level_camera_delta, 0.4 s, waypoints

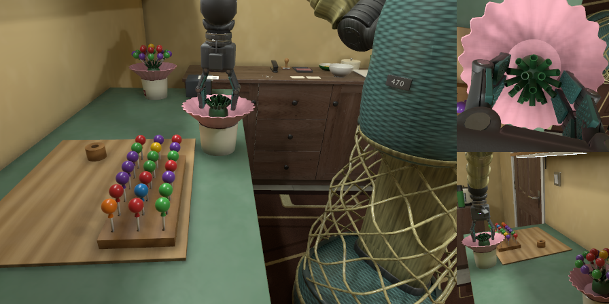R -22 239 746, 0 100 2, 99 0 -11, 71. Camera 380, 1 46 89, 100 -2 0

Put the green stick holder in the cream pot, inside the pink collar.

R499500500499500500517
